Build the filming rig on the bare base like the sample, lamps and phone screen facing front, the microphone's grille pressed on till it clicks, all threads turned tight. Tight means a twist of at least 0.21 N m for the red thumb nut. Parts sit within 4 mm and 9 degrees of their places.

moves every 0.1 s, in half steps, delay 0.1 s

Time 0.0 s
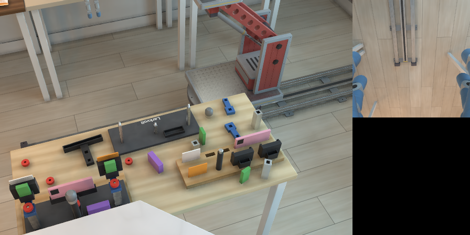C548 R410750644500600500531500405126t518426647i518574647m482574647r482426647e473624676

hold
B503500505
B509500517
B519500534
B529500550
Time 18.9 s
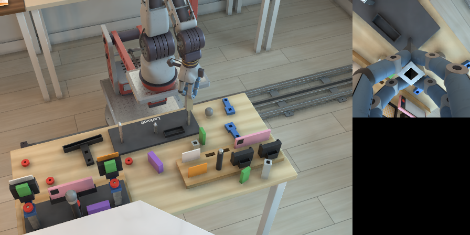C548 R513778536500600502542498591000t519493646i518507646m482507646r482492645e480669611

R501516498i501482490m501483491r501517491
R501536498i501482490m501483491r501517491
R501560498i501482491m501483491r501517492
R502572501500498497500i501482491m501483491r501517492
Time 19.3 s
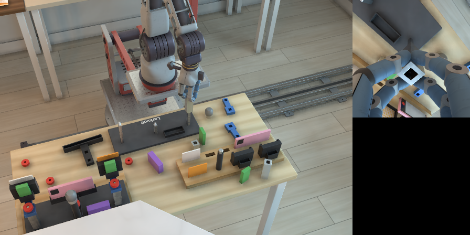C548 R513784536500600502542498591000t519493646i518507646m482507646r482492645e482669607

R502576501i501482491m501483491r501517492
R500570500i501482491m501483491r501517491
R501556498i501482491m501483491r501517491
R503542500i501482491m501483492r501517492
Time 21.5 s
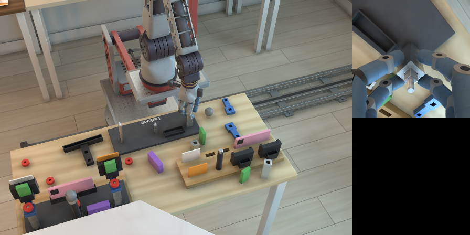C548 R513802536502600501541498591019t519482647i518517647m482516646r482482646e487670594

R500456500t500501500
R500434500
R501426498
R508436493500502500500
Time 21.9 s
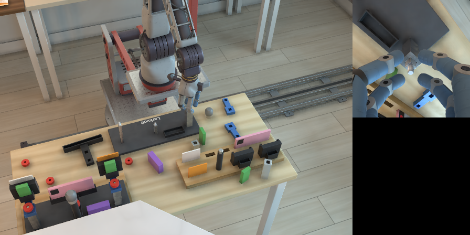C548 R514791536502600501541498591017t519483647i518517646m482516647r482483647e483669603

R519458482500506500500
R545480457502514501500
R568492434502524501500
R587502416502532501500
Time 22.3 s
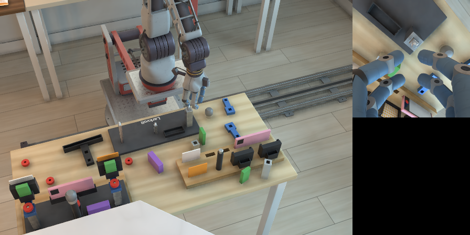C548 R522785528501600502549498587017t519483647i518517646m482516647r482483647e486669598

R595504410499540502500
R599510405497546500500
R601510406498550499500
R601510406498552499500
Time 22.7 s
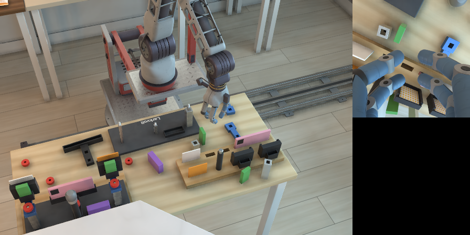C548 R541787509500600501573499568017t519483647i518517646m482516647r482483647e499675578

R599512405500552500500
R598512407497552500500
R598512407497550500500
R599510408498546499500
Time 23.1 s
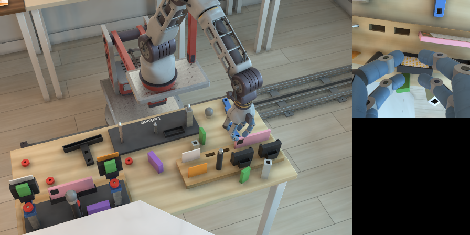C548 R561789490500600501592500538017t519483647i518517646m482516647r482483647e513685561

R596512408498542499500
R586510418498534499500
R573508431498526499500
R553506450498516499500
